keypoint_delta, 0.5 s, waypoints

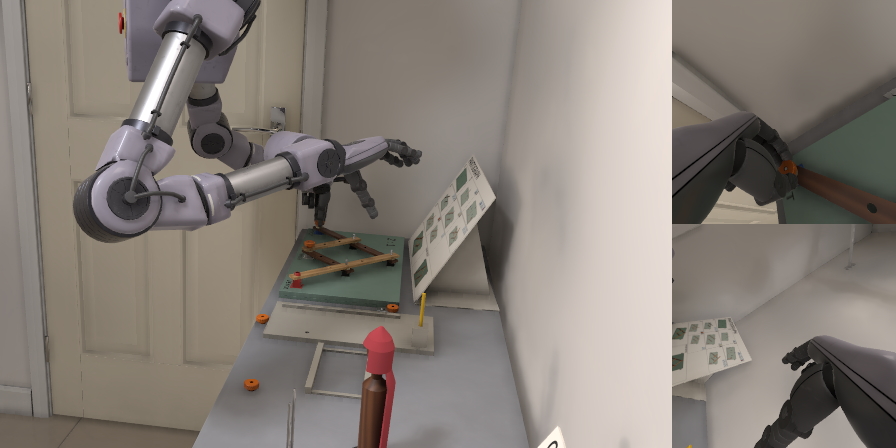R 112 344 1278, 65 71 27, 44 -64 63, 96, tips 15 -12 123, 26 105 124, 5 106 125, -16 106 122, -40 102 103. L -6 633 1954, -1 100 0, -1 0 -100, 16, tips 16 -32 124, 22 -64 125, 5 -63 125, -11 -40 59, -27 -38 54. Base. Camera 690, 2 31 95, 100 -6 0

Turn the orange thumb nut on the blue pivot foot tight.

R500501500500499499500499499i500500500r500500500 L498499500489501520514501483t504461479i498523490m500520490r500499497l500499498 B500500500
